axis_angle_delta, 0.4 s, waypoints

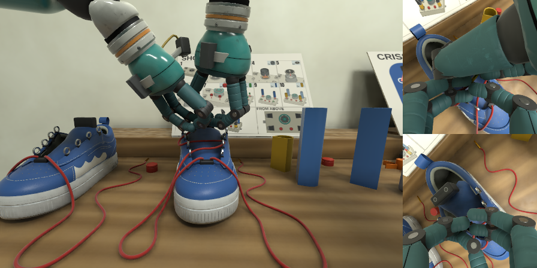R 509 -20 122, 36 9 -93, -53 -80 -28, 0, tips 0 -9 129, 12 5 130, -12 6 131. L 502 5 116, 39 -54 -75, -77 -63 5, 0, tips 0 7 129, 12 -6 131, -12 -2 130. Base. Head 0 10. Camera 188 0 159, 98 0 -17, 0 -100 0

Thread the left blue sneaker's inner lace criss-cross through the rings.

right position: 0.0 0.0 0.0; gripper: 0.8; thumb: 0.0 -0.5 0.0; index: 0.0 0.6 0.0; middle: 0.0 0.6 0.0
left position: 0.0 0.0 0.0; thumb: 0.0 -0.3 -0.2; index: 0.0 0.3 -0.2; middle: 0.0 0.2 -0.1
base: 0.0 0.0 0.0
head: 0.1 0.0
